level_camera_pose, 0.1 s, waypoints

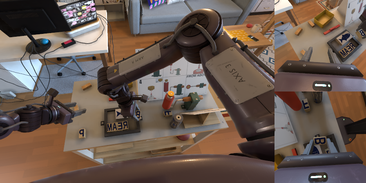R -2 613 276, 33 94 -6, -12 -2 -99, 44. L -272 556 282, 36 74 57, 85 0 -53, 54. Base. Head -8 56. Camera 693, 0 83 56, 100 0 0
R499653319533594494488498401044 L432639320536574557585500447054 B500500500 E500500

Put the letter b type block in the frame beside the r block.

R494653314535594500503499400034 L432639320535574557585500447054 E501500
